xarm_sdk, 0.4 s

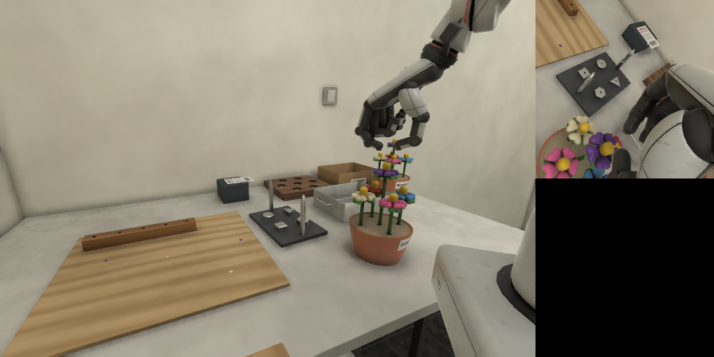R 249 -334 267, -9 -1 -100, 92 -38 -8, 10, tips 24 44 154, 25 90 157, 9 62 105, -14 57 94, -30 55 84. Base. Camera 290 298 365, 37 -89 -27, -92 -38 -1
arm.set_servo_cartesian([249.3, -334.0, 267.2, -175.5, 2.4, 68.1])
arm.set_gripper_position(65)
arm.move_thumb(24.3, 44.0, 154.4)
arm.move_index(24.9, 89.6, 156.6)
arm.move_middle(9.2, 61.9, 105.1)
arm.move_ring(-14.3, 57.3, 93.6)
arm.move_little(-30.3, 55.5, 84.2)
base.move(0.0, 0.0, 0.0)

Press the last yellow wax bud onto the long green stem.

arm.set_servo_cartesian([189.5, -317.8, 310.1, -175.1, 2.1, 68.1])
arm.set_gripper_position(161)
arm.move_thumb(23.4, 33.6, 154.8)
arm.move_index(22.9, 99.6, 156.6)
arm.move_middle(8.8, 61.9, 104.8)
arm.move_ring(-14.4, 57.3, 93.6)
arm.move_little(-29.8, 55.5, 84.2)
base.move(-0.2, 0.1, 0.0)
